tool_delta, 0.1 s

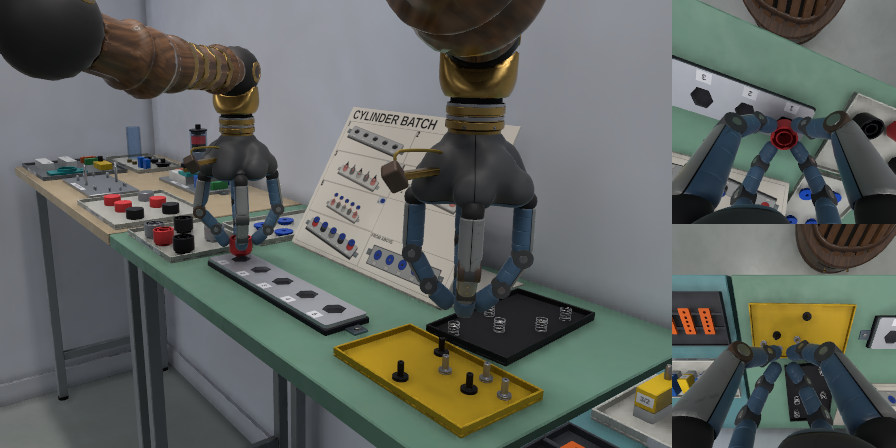R 143 256 659, 0 100 0, 15 0 99, 18, tips 0 -19 179, 18 0 178, 0 19 179, -18 0 178. L -165 313 1079, 0 100 0, -98 0 -21, 35, tips 0 28 178, 27 0 178, 0 -27 178, -27 0 178. Base. Camera 371, 0 26 97, 100 -1 0

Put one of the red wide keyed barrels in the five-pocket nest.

R500500500500500500501t500499500i500500500m500500500r500500500 L499499511500500500485t500494497i490501496m500509496r511500495 B500500500
